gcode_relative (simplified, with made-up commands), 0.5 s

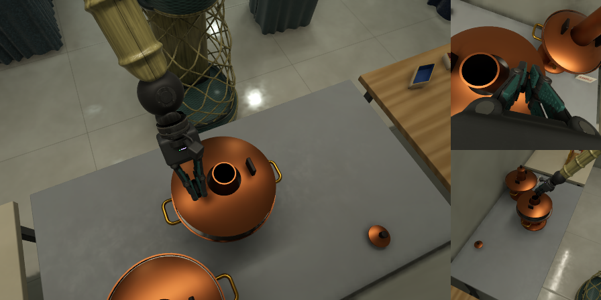R 866 -278 271, 60 0 -80, -1 -100 -1, 10. Base. Camera 1075 -313 882, -39 20 -90, 42 91 2

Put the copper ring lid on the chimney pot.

G91 G1 X-0.4 Y-0.1 Z-4.0 A0.2 B-0.2 C-0.1 S0.3
